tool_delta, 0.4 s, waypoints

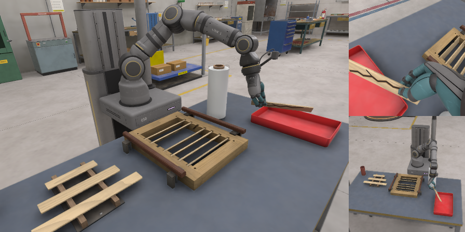R 316 312 732, 55 80 23, -41 51 -76, 1, tips 12 32 104, 20 45 106, 6 45 105. Base. Camera 420, -1 44 90, 100 3 0

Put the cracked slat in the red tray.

R512422584490523534499t502514494i498492497m499494497 B500500500
